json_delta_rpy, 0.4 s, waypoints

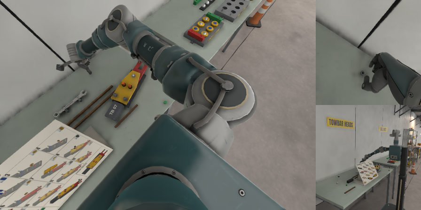R 743 -109 38, -2 -1 -100, 100 -8 -2, 17, tips 17 24 107, 17 70 108, 7 43 74, -10 41 66, -21 39 59. Base. Head -49 69. Camera 92 -45 639, 23 -27 -93, -76 -65 0

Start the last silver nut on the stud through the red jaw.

{"arm": {"position": {"x": 2.1, "y": -0.1, "z": -39.9}, "rotation": {"roll": 0.6, "pitch": -0.3, "yaw": 12.5}, "thumb": {"thumb_x": 0.0, "thumb_y": -0.4, "thumb_z": 0.1}, "index": {"index_x": -0.1, "index_y": 0.1, "index_z": 0.0}, "middle": {"middle_x": 0.0, "middle_y": 0.0, "middle_z": 0.1}, "ring": {"ring_x": 0.0, "ring_y": 0.0, "ring_z": 0.1}, "little": {"little_x": 0.2, "little_y": 0.0, "little_z": -0.3}}, "base": {"forward": 0.1, "left": 0.0, "turn_left": 0.0}, "head": {"pan": 0.1, "tilt": 0.0}}
